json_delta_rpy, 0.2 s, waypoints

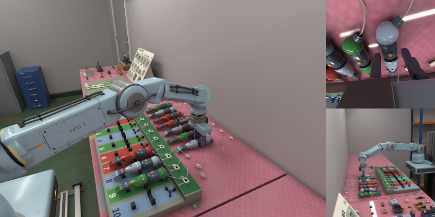R 748 207 6, 0 0 -100, 0 -100 0, 43. Base. Camera 347 -388 492, 34 83 -44, 92 -39 -3

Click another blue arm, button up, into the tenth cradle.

{"arm": {"position": {"x": -0.1, "y": -2.5, "z": -13.3}}}
